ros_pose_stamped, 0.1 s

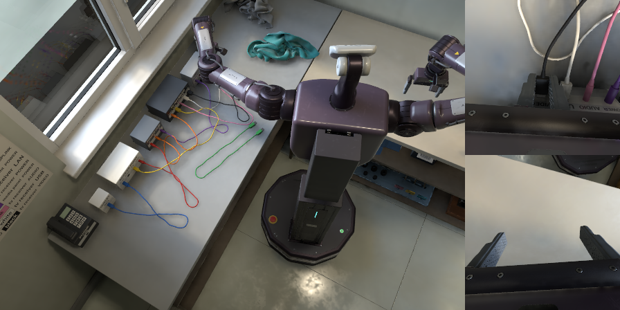R 329 -337 233, 0 0 -100, 0 100 0, 110. L 490 587 47, 2 1 -100, -95 32 -2, 19. Base. Camera -652 126 1561, 40 16 -90, 19 -98 -8
right_pose: {position: {x: 0.3286, y: -0.3366, z: 0.2329}, orientation: {x: 0.000, y: -1.000, z: -0.001, w: 0.001}}
right_gripper: {position: 0.1100}
left_pose: {position: {x: 0.4896, y: 0.5870, z: 0.0465}, orientation: {x: -0.583, y: 0.812, z: -0.002, w: 0.013}}
left_gripper: {position: 0.0189}
base: {forward: 0.0000, left: 0.0000, turn_left: 0.000}

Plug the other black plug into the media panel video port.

right_pose: {position: {x: 0.3289, y: -0.3361, z: 0.2331}, orientation: {x: 0.000, y: -1.000, z: 0.000, w: 0.001}}
left_pose: {position: {x: 0.4912, y: 0.5934, z: 0.0470}, orientation: {x: -0.587, y: 0.809, z: 0.001, w: 0.023}}
left_gripper: {position: 0.0000}
base: {forward: 0.0001, left: 0.0001, turn_left: 0.000}
